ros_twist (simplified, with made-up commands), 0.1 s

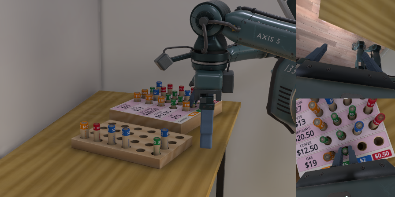R 382 -411 66, 42 -25 -88, -51 -86 0, 17. L 328 432 264, 0 0 -100, 0 -100 0, 110. Base. Camera 328 1312 583, 12 -95 -28, -99 -13 0

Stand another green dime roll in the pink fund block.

right_twist: {linear: {x: 0.000, y: -0.001, z: -0.005}, angular: {x: 0.00, y: 0.00, z: 0.00}}
right_gripper: {position: 0.029}
left_twist: {linear: {x: 0.000, y: 0.000, z: 0.000}, angular: {x: 0.00, y: 0.00, z: 0.00}}
left_gripper: {position: 0.110}
cmd_vel: {linear: {x: 0.000, y: 0.000}, angular: {z: 0.00}}
